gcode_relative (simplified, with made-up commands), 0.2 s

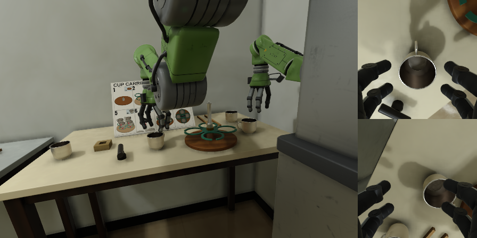R 435 -224 910, 0 1 -100, -52 86 1, 72, tips 18 -44 147, 18 44 147, -18 43 147, -18 -43 147. L 427 245 892, 1 0 -100, -78 -63 0, 72, tips 19 44 146, 18 -44 147, -18 -44 147, -18 43 147. Base. Camera -211 277 1080, 95 -19 -26, -22 -97 -8

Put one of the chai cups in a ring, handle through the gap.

T1 G91 G1 X0.0 Y0.0 Z0.0 A0.0 B0.0 C0.0 S72.3
T2 G91 G1 X-4.3 Y4.7 Z-13.5 A-0.1 B0.5 C2.9 S72.1
